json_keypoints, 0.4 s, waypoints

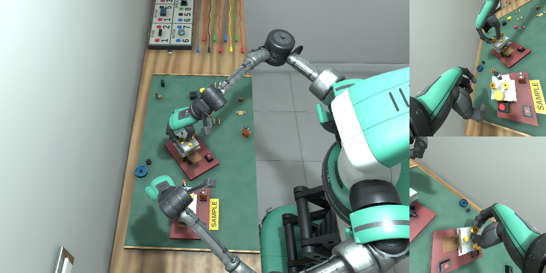R 584 -160 151, 0 -1 -100, 100 0 0, 18, tips 15 29 124, 23 62 126, 7 62 126, -10 42 56, -22 42 51. L 605 75 184, 0 0 -100, -50 87 0, 38, tips 15 -10 114, 15 -83 115, 6 -43 74, -10 -41 66, -22 -39 60. Base. Camera 488 522 1157, 2 -57 -82, -100 -2 0
{"right": {"points": [584.1, -159.1, 271.0, 564.7, -159.8, 151.0, 603.0, -159.9, 150.9], "thumb": [15.0, 29.1, 124.2], "index": [22.9, 62.4, 125.9], "middle": [6.8, 62.4, 125.6], "ring": [-9.8, 42.4, 56.3], "little": [-22.1, 42.2, 51.2]}, "left": {"points": [604.5, 75.4, 303.7, 590.3, 100.2, 183.6, 619.1, 50.1, 183.8], "thumb": [15.3, -10.3, 114.1], "index": [15.1, -82.9, 114.9], "middle": [6.3, -43.4, 74.2], "ring": [-9.8, -40.7, 66.3], "little": [-21.5, -38.8, 59.7]}, "base": [0.0, 0.0, 0.000]}

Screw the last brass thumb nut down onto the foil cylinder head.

{"right": {"points": [584.2, -159.9, 270.0, 572.0, -174.6, 150.0, 597.4, -145.9, 150.0], "thumb": [15.0, 30.1, 124.2], "index": [22.8, 62.9, 125.9], "middle": [6.8, 62.9, 124.5], "ring": [-9.9, 42.6, 56.2], "little": [-21.8, 42.2, 51.1]}, "left": {"points": [604.8, 75.8, 302.8, 590.5, 100.7, 182.8, 619.3, 50.5, 182.9], "index": [15.1, -82.5, 115.0], "middle": [6.3, -43.6, 73.6], "ring": [-9.8, -40.8, 66.3], "little": [-21.3, -38.8, 59.7]}, "base": [-0.1, 0.1, 0.000]}
